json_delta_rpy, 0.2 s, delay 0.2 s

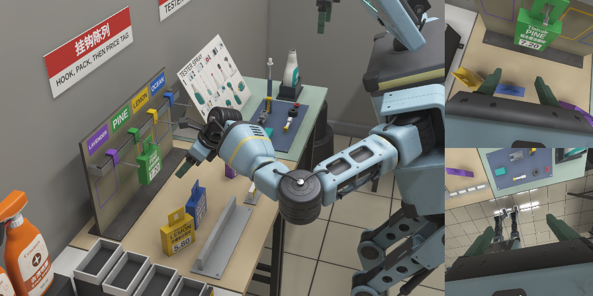R 357 -243 445, 0 0 -100, 0 -100 0, 110. L 629 320 187, 58 1 -81, 2 -100 0, 70. Base. Camera 127 1355 997, 29 -78 -55, -94 -34 -2

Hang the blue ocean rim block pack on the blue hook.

{"left": {"position": {"x": -13.4, "y": 2.3, "z": -7.0}, "rotation": {"roll": -0.1, "pitch": 0.1, "yaw": 0.6}}}
